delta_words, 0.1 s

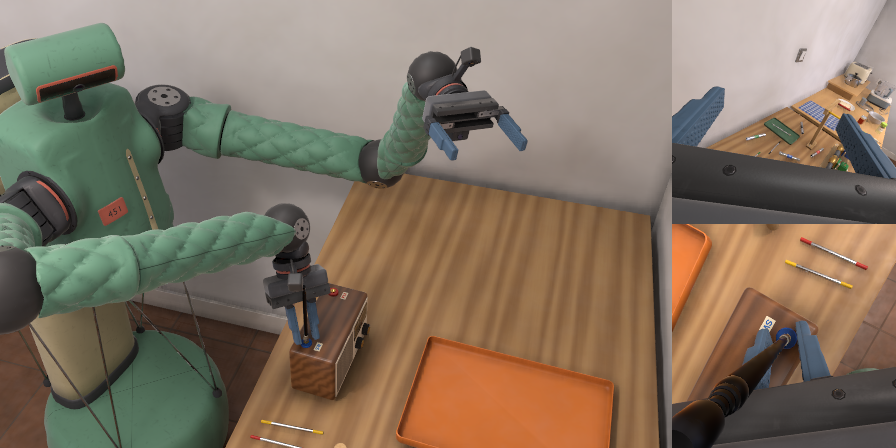R -59 1028 932, 16 90 -41, -93 0 -37, 24. L 232 635 967, 31 7 -95, -95 -7 -32, 110. Base. Camera 1171, 0 63 77, 100 0 0

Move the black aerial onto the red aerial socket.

R down 1 cw 22 tipleft 1 L right 1 tipaway 0 B500500500
